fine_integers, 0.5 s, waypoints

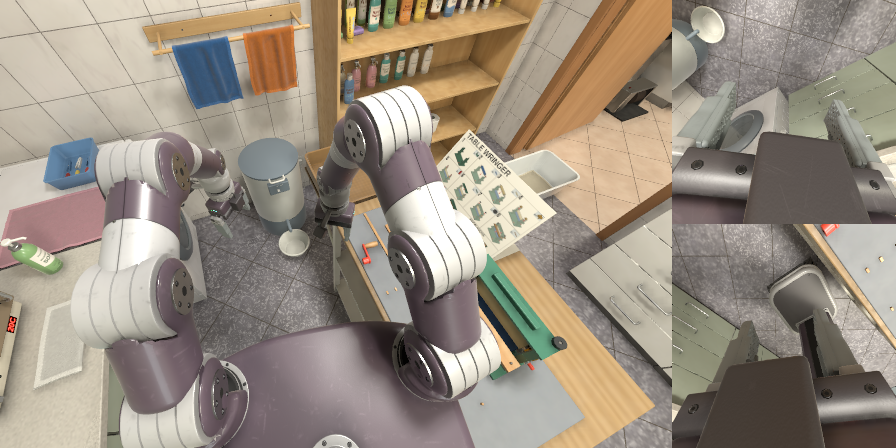R 430 -86 1131, -1 0 -100, -38 -93 1, 58. L 529 190 1129, 1 0 -100, -88 48 -1, 94. Base. Camera 14 -12 1810, 55 -10 -83, -18 -98 0
43002,-8617,113070,30786,-6063,-102,5821,52909,18999,112895,-15937,26984,-36,9368,0,0,0

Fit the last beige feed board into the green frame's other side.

39392,-24879,103171,31430,-970,16,5821,52895,18948,112914,-15934,26982,-32,9368,-4,-5,3
